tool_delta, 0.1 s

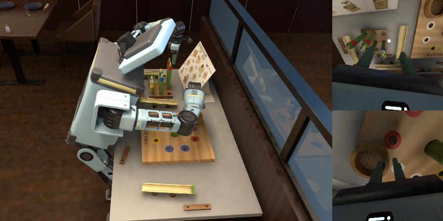R 207 1104 1274, 1 100 0, -65 0 -76, 26. L 100 878 1559, 0 100 -1, -17 -1 -98, 64. Base. Camera 1193, 3 64 77, 100 -5 0

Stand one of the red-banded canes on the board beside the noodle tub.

R518523469502501500500 L500500500 B500500500
